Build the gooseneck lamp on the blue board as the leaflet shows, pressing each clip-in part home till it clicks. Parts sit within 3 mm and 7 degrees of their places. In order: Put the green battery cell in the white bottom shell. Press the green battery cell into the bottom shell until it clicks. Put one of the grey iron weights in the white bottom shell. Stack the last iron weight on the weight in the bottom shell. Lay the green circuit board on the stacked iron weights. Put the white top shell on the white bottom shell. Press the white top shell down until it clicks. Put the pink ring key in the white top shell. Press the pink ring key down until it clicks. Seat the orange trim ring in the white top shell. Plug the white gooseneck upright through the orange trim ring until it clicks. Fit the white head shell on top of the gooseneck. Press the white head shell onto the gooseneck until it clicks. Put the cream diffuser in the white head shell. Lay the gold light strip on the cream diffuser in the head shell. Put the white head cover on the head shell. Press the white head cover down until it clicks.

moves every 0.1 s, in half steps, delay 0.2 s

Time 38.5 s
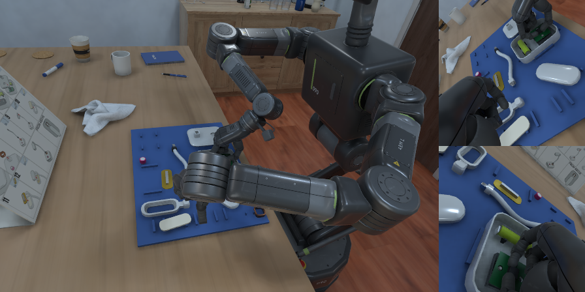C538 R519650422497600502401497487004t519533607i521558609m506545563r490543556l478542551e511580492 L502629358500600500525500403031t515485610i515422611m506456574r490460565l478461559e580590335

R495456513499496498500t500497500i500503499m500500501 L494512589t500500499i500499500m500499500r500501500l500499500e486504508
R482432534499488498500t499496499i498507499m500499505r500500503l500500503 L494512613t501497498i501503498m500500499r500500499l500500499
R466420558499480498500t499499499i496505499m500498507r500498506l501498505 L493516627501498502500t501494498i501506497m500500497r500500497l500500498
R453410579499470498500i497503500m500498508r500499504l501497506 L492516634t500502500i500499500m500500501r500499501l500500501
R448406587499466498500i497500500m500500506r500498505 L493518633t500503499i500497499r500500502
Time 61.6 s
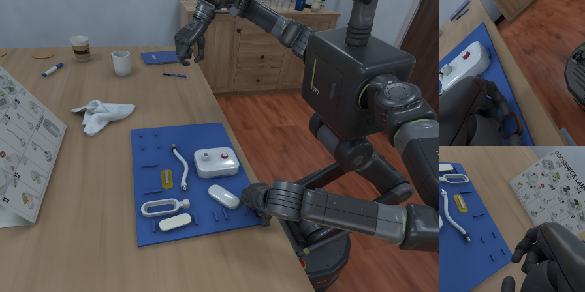C538 R487594473501600499432500426011t518529606i518564608m506544574r490540566l478539559e528563564 L543655376500600506524506403016t517476607i517433607m507456571r490460563l479461557e617595325

L477452527m500500497r500500497l500500498
L456448551498500501500e443498505
L432448576497498499500t499491496m500500497r500499497l500499498
L417454592496498500500
L408460602496498500500m500500497r500499498l500499498
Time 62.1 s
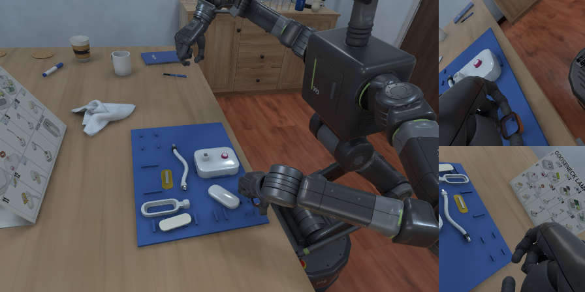C538 R487594473501600500432500426011t518529606i518564608m506544574r490540566l478539559e528563564 L537646383500600506524506403016t518475607i518433607m507456567r490460560l479460554e608595326

L407466604496498502500
L410474601496496502500e381498553
L416482594i501510496m500499499r500499499l500499499
L429490582496498502500
L444500567
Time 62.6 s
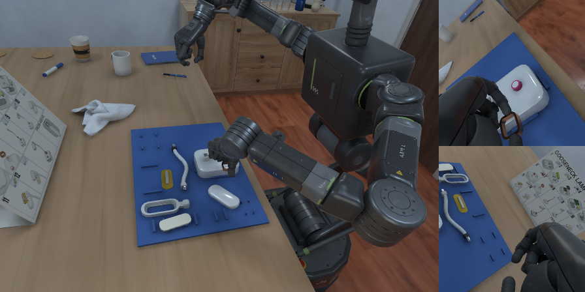C538 R487594473501600500432500426011t518529606i518564608m506544574r490540566l478539559e529563564 L515638406501600502526502404016t517475607i518433608m507456563r490459557l478459552e578596337

L461510542r500499499
L480518524499498503500
L492516508
hold
hold
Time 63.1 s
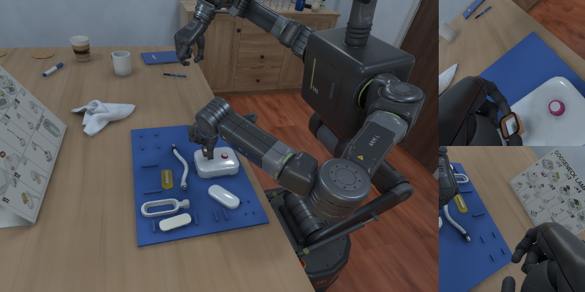C538 R487594473501600499432500426011t518529606i518564608m506544574r490540566l478539559e529563564 L504640419500600500527500404016t517475607i517433608m507455563r490458556l478458551e567597346

hold
hold
hold
L504498498
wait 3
L502502499504498498500
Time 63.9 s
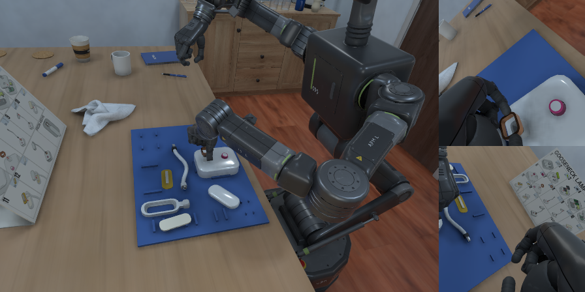C538 R487594473501600499432500426011t518529606i518564608m506544574r490540566l478539559e529563564 L504640418500600500527500404016t517475607i517433608m507455563r490458556l478458551e567597345

L502508499506498499500
L502514499
L502516499
L502518499
L503518501
L503516501
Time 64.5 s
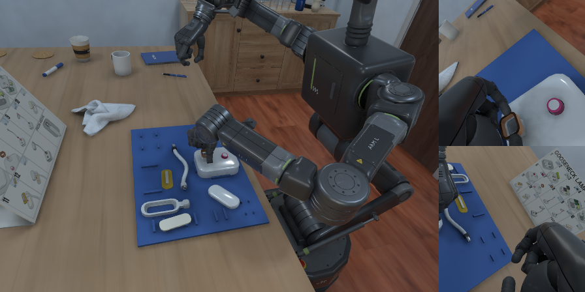C538 R487594473501600499432500426011t518529606i518564608m506544574r490540566l478539559e529563564 L504643418500600503528503404016t517475607i517433608m507455563r490458556l478458551e568600345

L502510499
L502504499
hold
hold
L502500499t500496498i501505498
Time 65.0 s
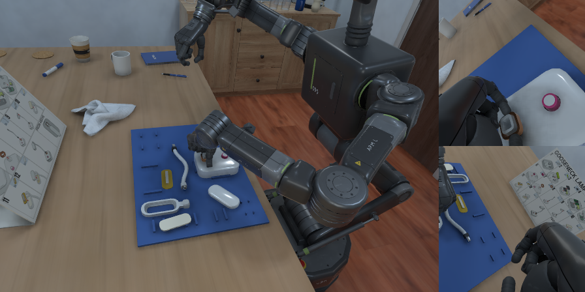C538 R487594473501600499432500426011t518529606i518564608m506544574r490540566l478539559e529563564 L504646419500600503528503404016t517475607i517433608m507455563r490458556l478458551e569601345

Lt500499500i500501500
Lt500501500i500499500
L504496498t500502500i500498500
L502480499500502500500t500503500i500498500
L500464500501506502500t500504500i500498500e492478501
L489458505500524504500i499496500m500500502r500501501l500501501
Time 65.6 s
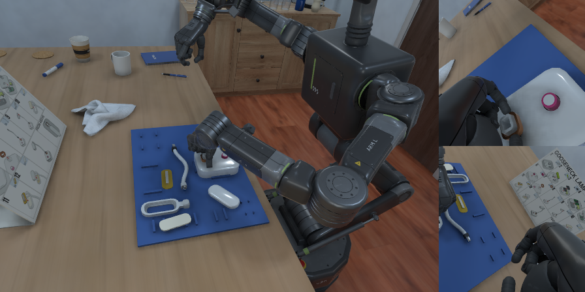C538 R487594473501600499432500426011t518529606i518564608m506544574r490540566l478539559e529563564 L504647418500600503528503404019t517477607i517431608m507455563r490458556l478458551e569601345

L480470509497546508500m500501506r500503503l500500503
L467486514497564512500r500502506l500501504
L459498515497574514500m500500506l501503504
L457508516500576515500m500500506r500500503l501502505
L455514517503576516500r500500502
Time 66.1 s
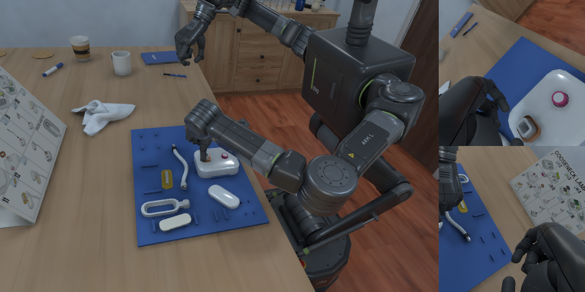C538 R487594473501600499432500426011t518529606i518564608m506544574r490540566l478539559e529563564 L499640420495600503496502400024t517480607i516427608m507456568r490460560l478459554e559599354

L455518517504572516500r500500502
L456520514504568514500m500500501r500500502l500500502
L463518511505556511500t500499499r500500502
L469518509504546509500r500500502
L478516505502532506500
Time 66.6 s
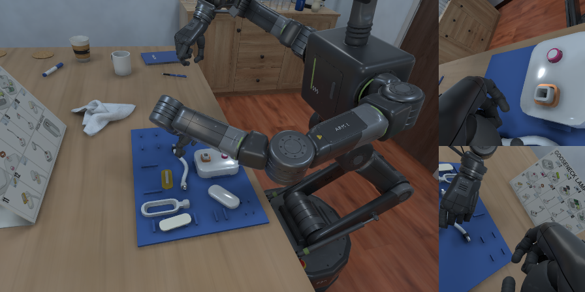C538 R487594473501600499432500426011t518529606i518564608m506544574r490540566l478539559e529563564 L487644425487599511440501420024t517480607i516427608m507456574r490460564l478461559e546598376

L486514504502520504500
L496508500501510502500
hold
hold
hold
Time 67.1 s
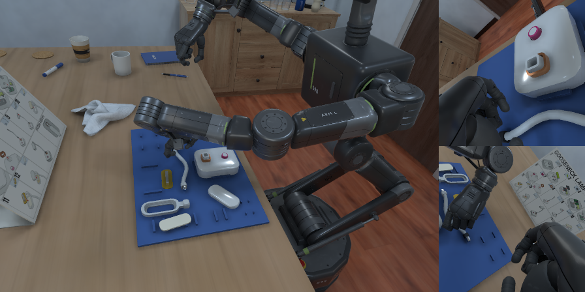C538 R487594473501600499432500426011t518529606i518564608m506544574r490540566l478539559e529563564 L483648426487598516425501434023t517479606i516427608m507456574r490460566l478461560e542597387

L502508499t500495500i501505500
L502520499499500503500
L504528500i501505500
L504526498t500498500i500505500
L504520498i500505500
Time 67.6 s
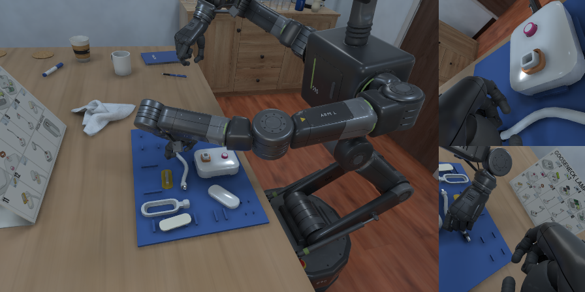C538 R487594473501600499432500426011t518529606i518564608m506544574r490540566l478539559e529563564 L483651426486598515425500434016t517475606i517431608m507456574r490460566l478461560e542598388

L502516499t500498500i500505500
Lt501497500i501505500
Lt501496500i501505500
Lt501496500i501505500
Lt500496500i500505500
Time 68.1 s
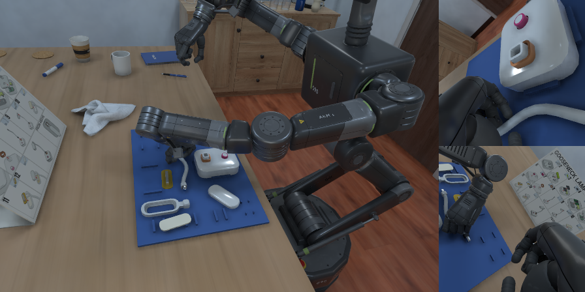C538 R487594473501600499432500426011t518529606i518564608m506544574r490540566l478539559e529563564 L483655426486598515425500434009t518471606i518439608m507456574r490460566l478461560e542600389

Lt500497500i501505500
Lt500497500i501505500
L504498498i500501499
Lt501490495i502510494m500500499r500500499l501500499
Lt502480488i504518486m500500497r500500497l501500497
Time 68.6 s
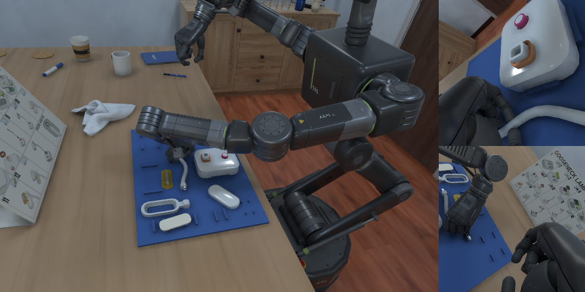C538 R487594473501600499432500426011t518529606i518564608m506544574r490540566l478539559e529563564 L483655426486598515425499434002t518467607i519444609m507456574r490460566l478461560e542600389

Lt504474482i505524479
L504494498m500500497r500500497l501500497
L504488500t505474483i506526479m500500497r500500497l501500497
L504476500499496498500m500500497e499484492
L504464500497490497500m500500497r500500497l500500498
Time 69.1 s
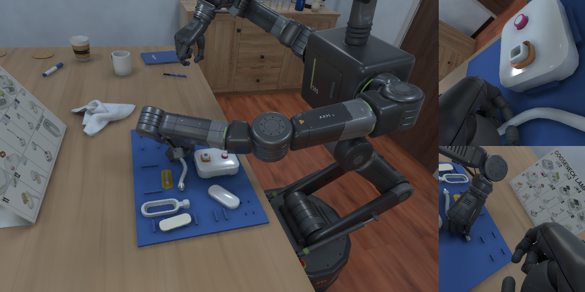C538 R487594473501600499432500426011t518529606i518564608m506544574r490540566l478539559e529563564 L483654426486598515425499434000t517464605i519445608m507456570r490460562l479461556e542600388

L506458498489474494500i507526477m500500497r500499497l500500498
L508458499483458490500
L513460499476442484500m500500497r500499498l500499498
L513458499474430480500
L513460499476424473500
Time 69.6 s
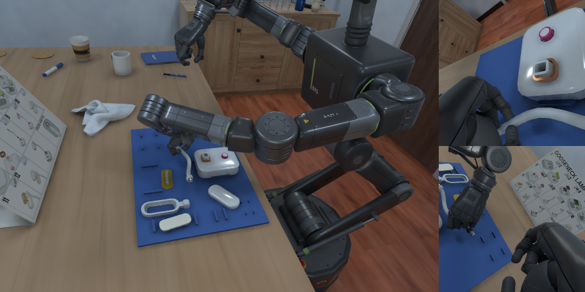C538 R487594473501600499432500426011t518529606i518564608m506544574r490540566l478539559e529563564 L484646426491600502443496418000t517464605i519445608m507456565r491460558l479460553e543596381

L511464495479422470500m500499498r499499499l500499499e503476481
L509468496481420467500e503476486
L508470494485420465500e505478485
L510472493491422463500r500498499l500499499
L511472489495422463500
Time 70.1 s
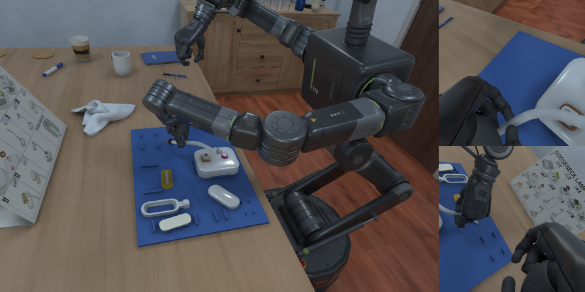C538 R487594473501600499432500426011t518529606i518564608m506544574r490540566l478539559e529563564 L487638425521597487502486401000t517464605i519445608m507455562r490459556l478459551e545590375

L510474487500422463500
L512476486504422464500
L512478488510422463500e526504450
L513478486515422463500e535504439
L515478485518422466500
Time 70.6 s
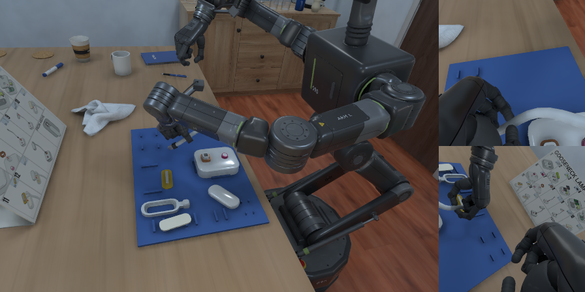C538 R487594473501600499432500426011t518529606i518564608m506544574r490540566l478539559e529563564 L491632423551585512556477421000t517464605i519445608m507455562r490457556l478458551e549590366

L517480484523422468500
L519482483527422471500
L521482482530422474500
L523482484533422480500e586512422
L524484485535422485500e591506427
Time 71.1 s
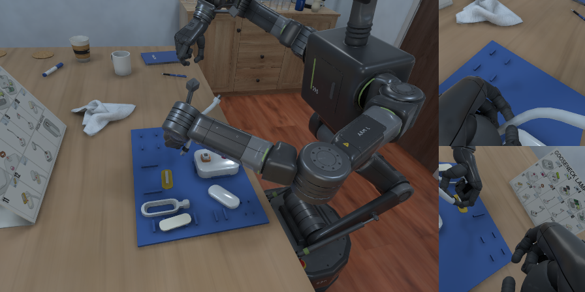C538 R487594473501600499432500426011t518529606i518564608m506544574r490540566l478539559e529563564 L494627421547564560588469464000t517464605i519445608m507455562r490457556l478458551e563594348

L525488487537422489500e595498432
L524490490538424493500
L521490493533436497500
L518490497526450500500
L517492499522460501500e537506484
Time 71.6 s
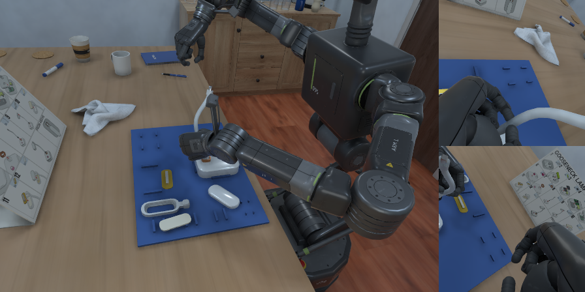C538 R487594473501600499432500426011t518529606i518564608m506544574r490540566l478539559e529563564 L498624419503539592593465512000t517464605i519445608m507455562r490457556l478458551e584593333

L515496500520462502500e534544494
L515500500520462502500e539580501
L513502499517464504500e535584507
L507510497513472505500e526568511
L503510497508482503500e515544509
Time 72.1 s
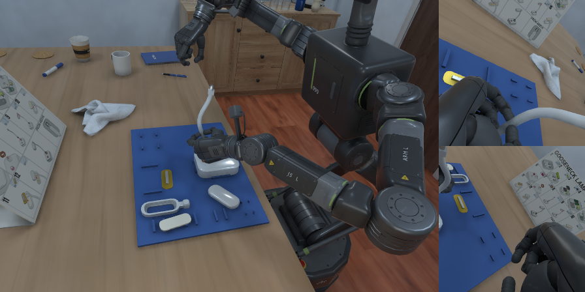C538 R487594473501600499432500426011t518529606i518564608m506544574r490540566l478539559e529563564 L500623419472523593586463535000t517464605i519445608m507455562r490457556l478458551e594603332

L502508499e507522506
hold
hold
hold
hold
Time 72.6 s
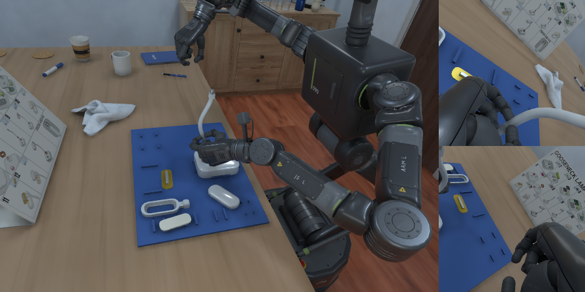C538 R487594473501600499432500426011t518529606i518564608m506544574r490540566l478539559e529563564 L500624419465520591583462540000t517464605i519445608m507455562r490457556l478458551e596609333

hold
L501500502506496499500
L502504504514492496500
L503508503517490495500
L503506503517492495500
L503510501512494497500t506476483i507526476
L501514502
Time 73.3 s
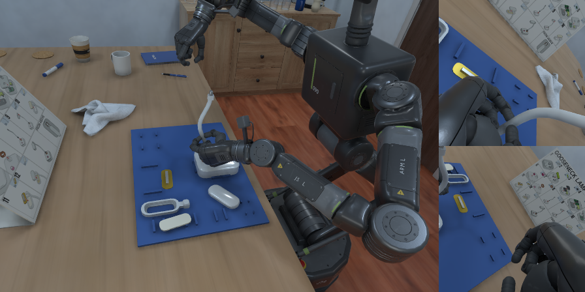C538 R487594473501600499432500426011t518529606i518564608m506544574r490540566l478539559e529563564 L500625419461513591581457541000t517464605i519445608m507455562r490457556l478458551e597614334

L503516501
L503516501
L503514501
L502508499
L502504499
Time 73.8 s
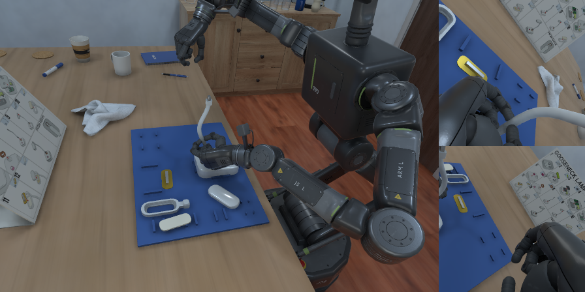C538 R487594473501600499432500426011t518529606i518564608m506544574r490540566l478539559e529563564 L500629420459510591579455541000t517464605i519445608m507455562r490457556l478458551e598617335

hold
hold
hold
Lt504475482i506526478
L503502501
L505508502
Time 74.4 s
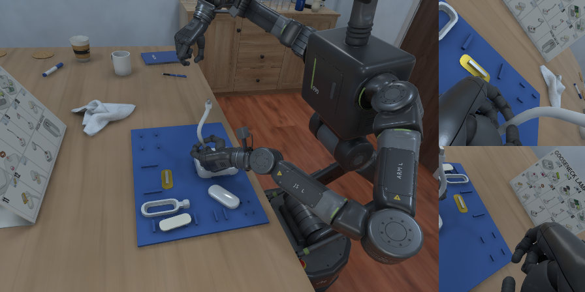C538 R487594473501600499432500426011t518529606i518564608m506544574r490540566l478539559e529563564 L500630420459510591579455541000t517464605i519445608m507455562r490457556l478458551e599618336

L505514502
L506518499
L506520499
L506520499
L506522499498500496500
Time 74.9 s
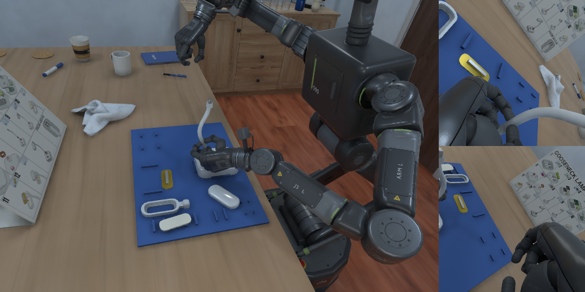C538 R487594473501600499432500426011t518529606i518564608m506544574r490540566l478539559e529563564 L500631420459509591580456540000t518464605i519445608m507455562r490457556l478458551e599619336

L506522499
L506522499
hold
L506522499
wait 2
L506524499
L506526499
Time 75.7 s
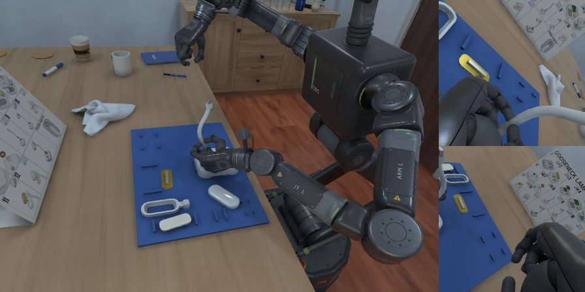C538 R487594473501600499432500426011t518529606i518564608m506544574r490540566l478539559e528563564 L500631420460510591581457540000t519464605i519445608m507455562r490457556l478458551e599619336

L507528501
L509530501
hold
L508530499
hold
hold
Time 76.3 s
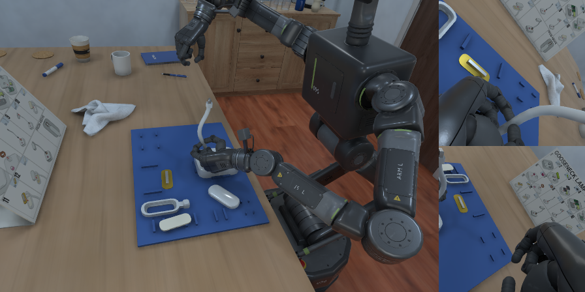C538 R487594473501600499432500426011t518529606i518564608m506544574r490540566l478539559e528563564 L500631420460510591581457540000t520464605i519445608m507455562r490457556l478458551e599619336

L509530501
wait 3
L506532499
L508534499
L509534501
L509534501
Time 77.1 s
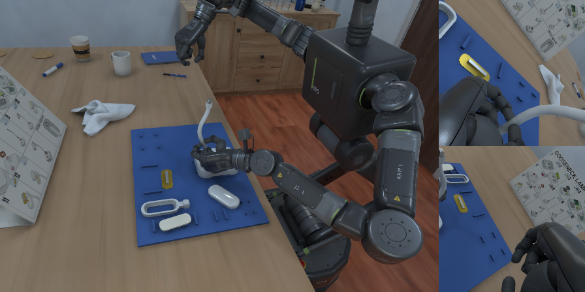C538 R487594473501600499432500426011t518529606i518564608m506544574r490540566l478539559e528563564 L500631420460510591581457540000t521464605i519445608m507455562r490457556l478458551e599619336

L509534501
hold
L509536501
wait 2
L508534499
hold
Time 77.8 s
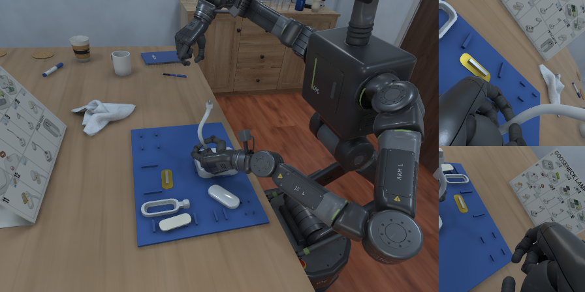C538 R487594473501600499432500426011t518529606i518564608m506544574r490540566l478539559e528563564 L501632420460510591581458540000t522464605i519445608m507455562r490457556l478458551e600620336

hold
L504522498t499486492i502515491
L502512499t500499500i500501500
L501506497t500501500i500499500
L500502500t500501500i500498500
L498498501t499501499i500498499
L501498497500500500500t499502500i500498500
L509498481t497508500i498489499m500501504r500502504l500501503
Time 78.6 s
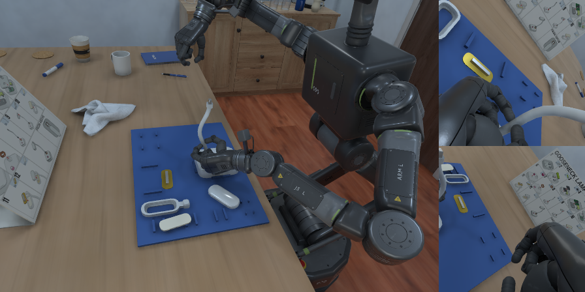C538 R487594473501600499432500426011t518529606i518564608m506544574r490540566l478539559e528563564 L501632420460511591580455541003t523467606i520443609m507455562r490457556l478458551e599619336

L515496459497498499500t494516500i497485500m500501506r500501504
L505490430483488490500t494516502i497483499m500499507r500502507l501502506
L483488414464476481500t496510501m500500506l500501503
L462488410447466468500t498503500m499500505r500500503l500500503e456438488
L451492414442460460500m499501504r500500502l500500502
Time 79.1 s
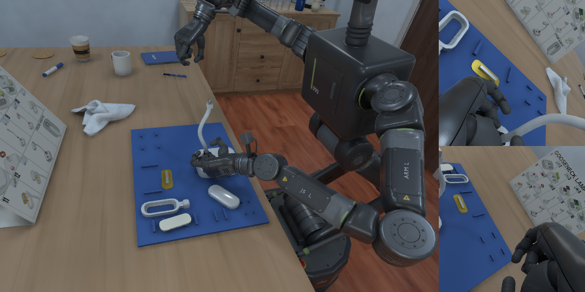C538 R487594473501600499432500426011t518529606i518564608m506544574r490540566l478539559e529563564 L501631410456519588576455548027t517483607i517426608m507456569r490459562l478460555e603611332

L448492422440458451500i500499500r500500502
L451496430442456446500
L459498439447456442500r500500502l501500501
L469502448452454438500e373452569
L479508457457454434500e379452579
